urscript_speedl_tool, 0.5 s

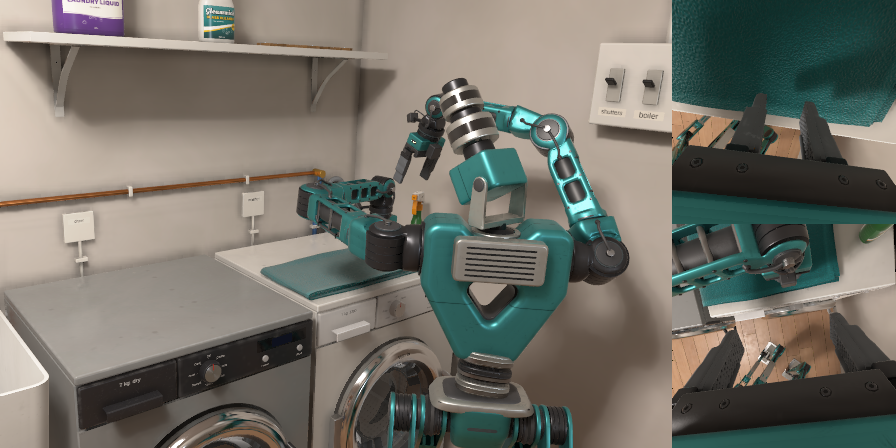R 220 292 1652, -24 93 29, 77 0 64, 94. L 150 556 1755, 0 100 0, 76 0 65, 38. Camera 627, 1 26 97, 100 -4 0

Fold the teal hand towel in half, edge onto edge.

speedl(in_tool([0.000, 0.000, 0.000, 0.00, 0.00, 0.00]), a=5) # right
rq_move(0) # right
speedl(in_tool([-0.019, 0.216, -0.022, 0.00, 0.00, 0.00]), a=5) # left
rq_move(152) # left
